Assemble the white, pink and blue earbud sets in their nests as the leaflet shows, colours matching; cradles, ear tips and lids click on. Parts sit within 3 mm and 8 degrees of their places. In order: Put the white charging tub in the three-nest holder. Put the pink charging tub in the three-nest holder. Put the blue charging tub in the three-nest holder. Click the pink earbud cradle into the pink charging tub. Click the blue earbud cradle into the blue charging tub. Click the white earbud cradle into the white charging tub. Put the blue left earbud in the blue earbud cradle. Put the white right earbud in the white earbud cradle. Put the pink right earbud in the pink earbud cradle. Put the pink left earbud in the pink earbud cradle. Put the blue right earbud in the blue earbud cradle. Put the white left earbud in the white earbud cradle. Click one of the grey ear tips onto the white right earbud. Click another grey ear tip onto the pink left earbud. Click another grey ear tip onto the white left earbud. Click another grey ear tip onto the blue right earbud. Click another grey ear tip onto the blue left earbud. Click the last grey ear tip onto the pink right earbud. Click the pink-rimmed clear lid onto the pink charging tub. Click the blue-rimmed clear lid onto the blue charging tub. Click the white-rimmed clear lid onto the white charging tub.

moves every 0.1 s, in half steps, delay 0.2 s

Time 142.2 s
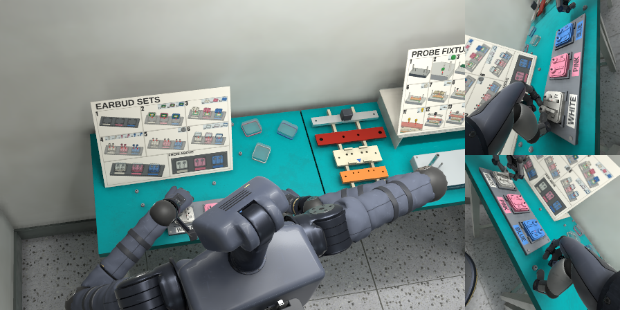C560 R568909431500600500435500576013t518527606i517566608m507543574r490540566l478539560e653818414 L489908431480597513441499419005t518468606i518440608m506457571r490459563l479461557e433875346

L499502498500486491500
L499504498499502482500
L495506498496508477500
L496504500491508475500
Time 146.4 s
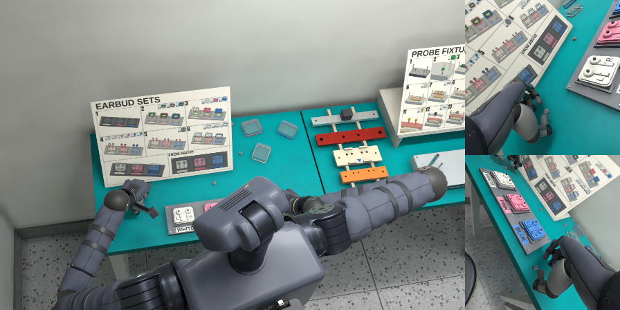C560 R568909431500600500435500576013t518527606i517566608m507543574r490540566l478539560e653818414 L461914438501600500467500406013t518473606i517433608m506457574r490460566l479461560e424870341

L500506500
L500502500
hold
hold
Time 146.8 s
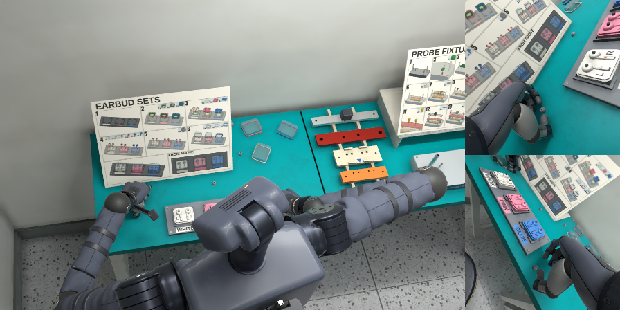C560 R568909431500600500435500576013t518527606i517566608m507543574r490540566l478539560e653818414 L461916438500600500467500406013t518473606i517433607m506457574r490460566l479461560e425870341

Lt500492500i501508500
L500498500t500498500i500501500m500500499
Lt500498499i500501499m500500497r500499498l500500498
Lt500499499i500500499r500500497l500500497
Lm500500497
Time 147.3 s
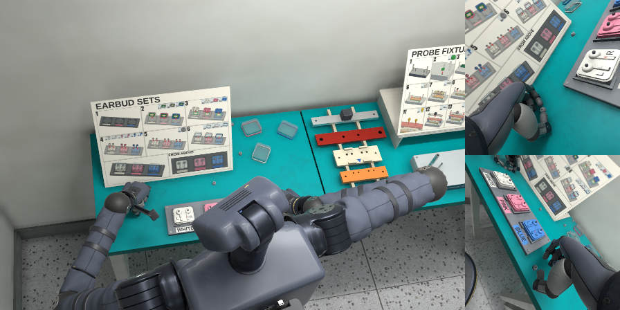C560 R568909431500600500435500576013t518527606i517566608m507543574r490540566l478539560e653818414 L461916438500600500467500406008t518470606i518436607m506457573r490460565l479461559e425870341

Lt500497501i500504501m500500502r500500502l500500502
Lt500496501
Li500504501l500500502
Li501504500
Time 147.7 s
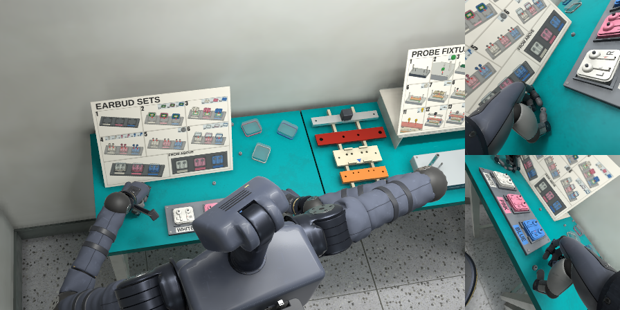C560 R568909431500600500435500576013t518527606i517566608m507543574r490540566l478539560e653818414 L461916438500600500467500406004t518467606i518439607m506457572r491460564l479461558e425870341

Lt500498500
Lt500502499i500501499
Lt500501499i500502499m500500498r500500498l500500498
Lm500500497r500500497
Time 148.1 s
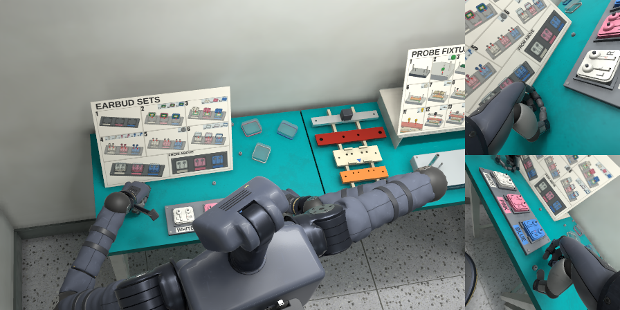C560 R568909431500600500435500576013t518527606i517566608m507543574r490540566l478539560e653818414 L461916438500600500467500406001t518465607i519442608m506457574r490460566l479461560e425870341

Lt500499499i500502499m500500497l500500497
Lt500498499i500502499m500500497r500500497
Ll500499498
Lm500499498r499499498
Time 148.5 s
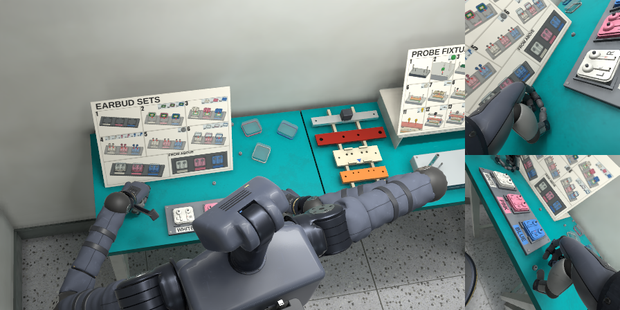C560 R568909431500600500435500576013t518527606i517566608m507543574r490540566l478539560e653818414 L461916438500600500467500406001t518466606i518443607m506457570r491460563l478461557e425870341

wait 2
Ll501500499
L499498498
L499492498
L502486499
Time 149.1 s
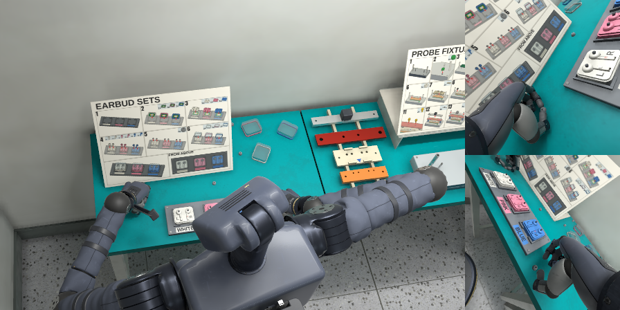C560 R568909431500600500435500576013t518527606i517566608m507543574r490540566l478539560e653818414 L461916438500600500467500406001t518465606i518443607m507456568r490459561l479460555e425870341

L517472497498500501500
L534460495495500503500
L560452492489500504500
L582452491484500504500
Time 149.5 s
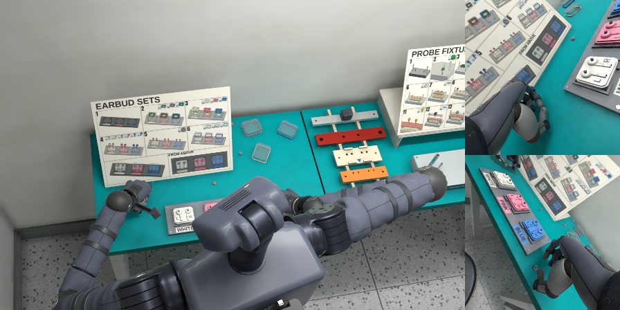C560 R568909431500600500435500576013t518527606i517566608m507543574r490540566l478539560e653818414 L464910437500600498467498406001t518465606i518443607m507456568r490459561l479460555e425870343

L594466488482500505500
L595480486481500506500
L587490488482500505500
L576496489485500506500
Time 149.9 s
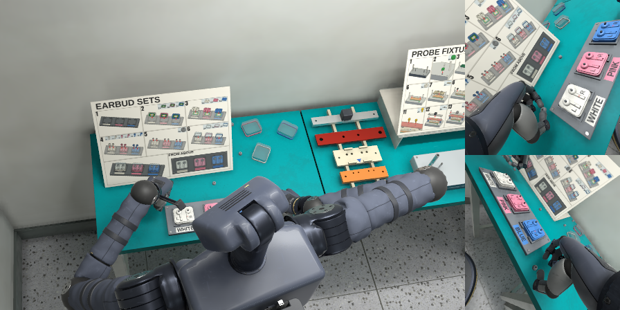C560 R568909431500600500435500576013t518527606i517566608m507543574r490540566l478539560e653818414 L483903434496599485468485407001t518465606i518443607m507456568r490459561l479460555e433873355

L557500491489500504500
L537500496494502501500
L517500497
L505500497498500501500
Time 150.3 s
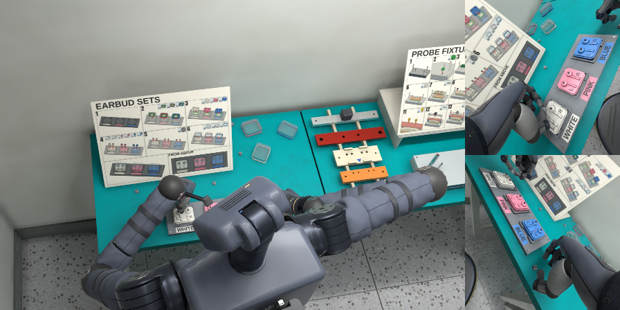C560 R568909431500600500435500576013t518527606i517566608m507543574r490540566l478539560e653818414 L496902432493597477468476408001t518465606i518443607m507456568r490459561l479460555e442875363

hold
hold
hold
hold
hold
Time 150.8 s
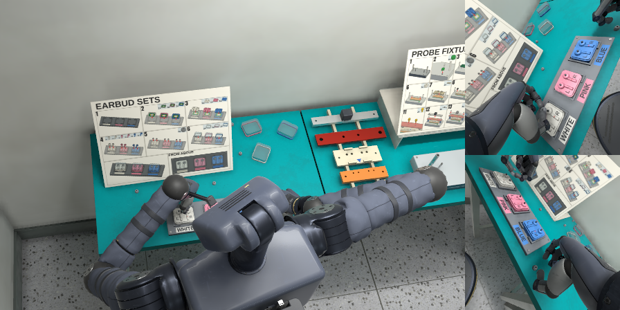C560 R568909431500600500435500576013t518527606i517566608m507543574r490540566l478539560e653818414 L497902432492597476468475409001t518465606i518443607m507456568r490459561l479460555e443875364

L500512500
L500524500501500502500
L500522500
L500514500
L499508498
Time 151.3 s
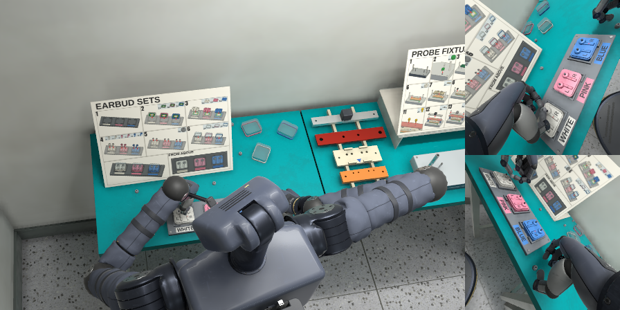C560 R568909431500600500435500576013t518527606i517566608m507543574r490540566l478539560e653818414 L497906432492597477468475409001t518465606i518443607m507456568r490459561l479460555e443875363

hold
L500500496
L500500496502500499500
L498500497515500494500
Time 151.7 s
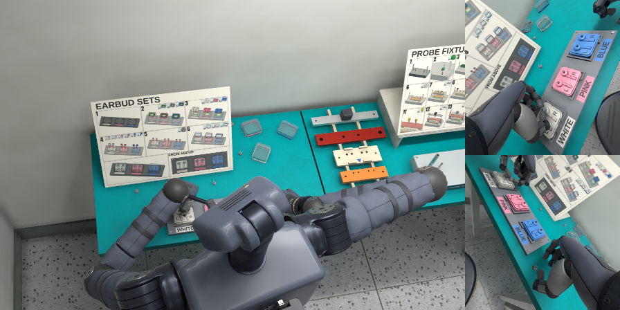C560 R568909431500600500435500576013t518527606i517566608m507543574r490540566l478539560e653818414 L497907432491597477468475408001t518465606i518443607m507456568r490459561l479460555e443876362

L498500497527500492500
L498500497531500490500
L499502498526500490500
L500504500515500494500
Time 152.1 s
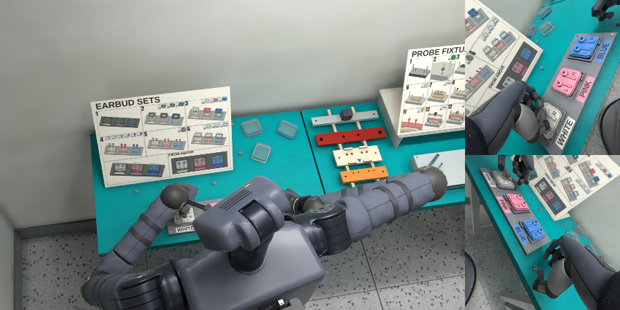C560 R568909431500600500435500576013t518527606i517566608m507543574r490540566l478539560e653818414 L497907431495599487468486406001t518465606i518443607m507456568r490459561l479460555e441877356

L500504500
L500504500
hold
hold
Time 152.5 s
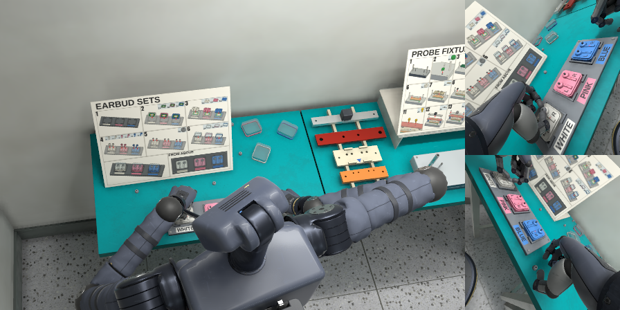C560 R568909431500600500435500576013t518527606i517566608m507543574r490540566l478539560e653818414 L497908432500600499467499406001t518465606i518443607m507456568r490459561l479460555e439878349

hold
hold
hold
hold
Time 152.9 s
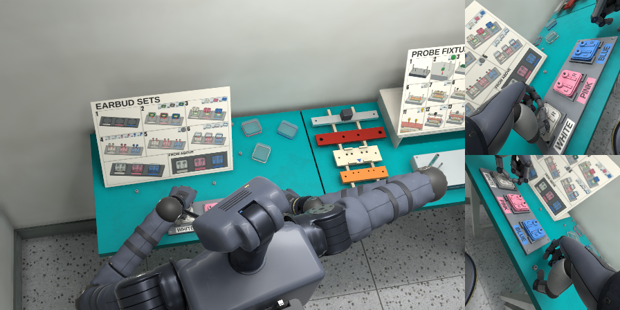C560 R568909431500600500435500576013t518527606i517566608m507543574r490540566l478539560e653818414 L497908432500600499467499406001t518465605i519443607m507456568r490459561l479460555e439878349

L500498500t500499500
L500496500t501500500i500501500
L500494500t500502500i500498500
L500492500t500504501i500497500
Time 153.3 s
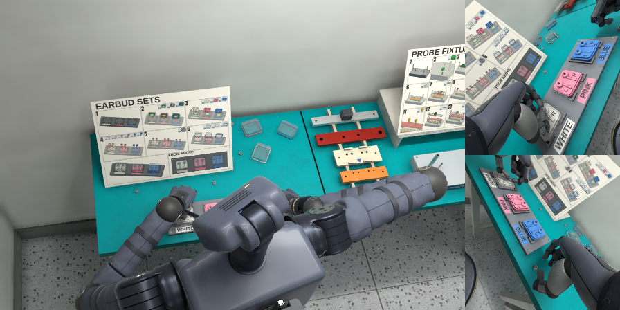C560 R568909431500600500435500576013t518527606i517566608m507543574r490540566l478539560e653818414 L497908432500600499467499406001t518465606i519443607m507456568r490459561l479460555e439878349

L499488498t500503500i500496500
L498486492t500501500i500496500m500500502r500500502l500500502
L493492483502500499500i499497500m500500504
L492498477m500501505r500500502
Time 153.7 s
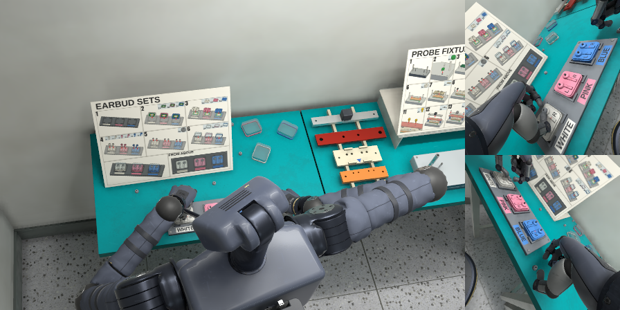C560 R568909431500600500435500576013t518527606i517566608m507543574r490540566l478539560e653818414 L497906431500600499467499406006t518469606i519440607m507456568r490459561l479460555e438878349

L495504482r500500502l500500502
L499508494m500500502r500500502
L500512500r500500502
R500500500 L501512502
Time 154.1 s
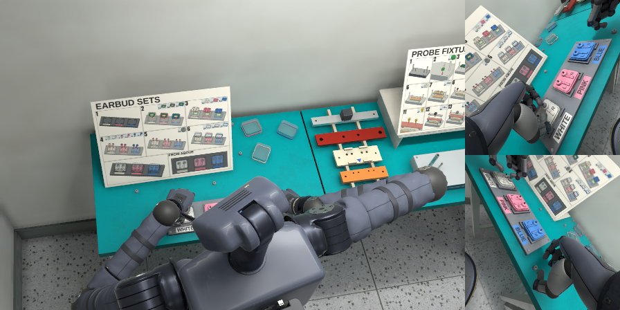C560 R568909431500600500435500576013t518527606i517566608m507543574r490540566l478539560e653818414 L495905428500600500467500406006t518468606i518437607m507457573r490459563l478460558e436878346

Li500500501r500501501l501501501
Lr500501501
hold
Li500499502
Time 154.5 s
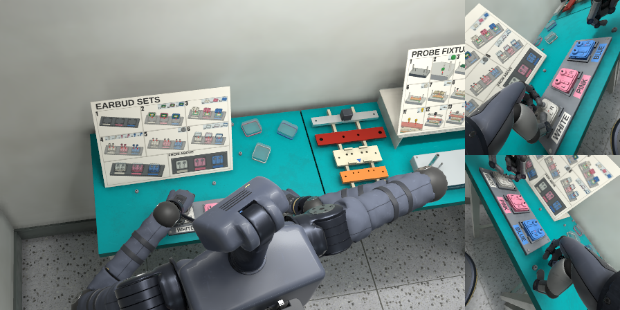C560 R568909431500600500435500576013t518527606i517566608m507543574r490540566l478539560e653818414 L496907428500600500467500406006t518468606i518438606m507457574r490459565l478460558e437878345

hold
hold
L499494498t500504501i499495503
L500482500i498493503
